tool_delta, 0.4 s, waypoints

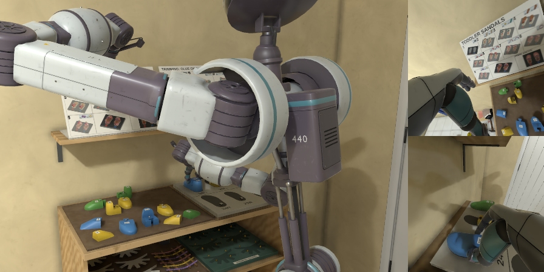R -42 621 1810, -20 89 41, 87 -3 49, 25, tips 23 25 153, 22 85 155, 9 56 79. L -348 168 1350, 0 100 0, 77 0 -64, 119, tips 22 14 152, 30 -130 154, 6 -130 154. Camera 688, 0 22 98, 100 0 0

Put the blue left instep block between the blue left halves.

R500500500500500500498t500500500m500500500 L500500500
